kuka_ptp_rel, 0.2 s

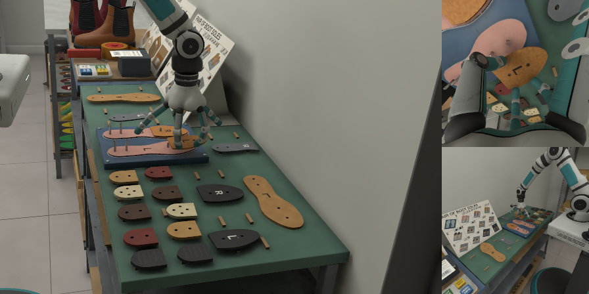R joints -1 31 110 0 39 79, 563 13 75, 0 0 -100, 23 -97 0, 63, tips 0 -38 148, 115 -37 127, 24 32 147, -23 33 148, -112 -36 129. Torso joints 719. Base. Camera 393 -1233 641, 19 89 -42, 98 -18 8

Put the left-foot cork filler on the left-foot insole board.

PTP_REL {A1 -3.12, A2 -1.08, A3 2.23, A4 0.00, A5 -1.13, A6 3.12}
GRIP(49.0)
